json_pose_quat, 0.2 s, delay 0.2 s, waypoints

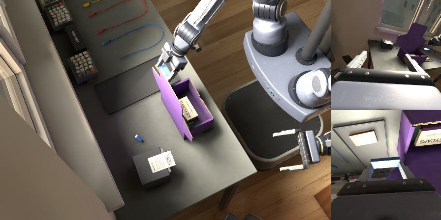R 558 -176 117, 50 0 -86, 1 100 0, 74. L 354 329 164, 93 -35 -7, -34 -93 14, 110. Base. Camera 855 556 1431, -16 -40 -90, -89 45 -4
{"right": {"position": [0.558, -0.176, 0.117], "rotation": [0.261, 0.005, 0.965, -0.001], "gripper": 0.074}, "left": {"position": [0.354, 0.329, 0.164], "rotation": [0.168, 0.727, -0.080, 0.661], "gripper": 0.110}, "base": [0.000, 0.000, 0.000]}

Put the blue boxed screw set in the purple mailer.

{"right": {"position": [0.544, -0.069, 0.117], "rotation": [0.260, 0.005, 0.966, -0.001], "gripper": 0.072}, "base": [0.000, 0.000, -0.001]}
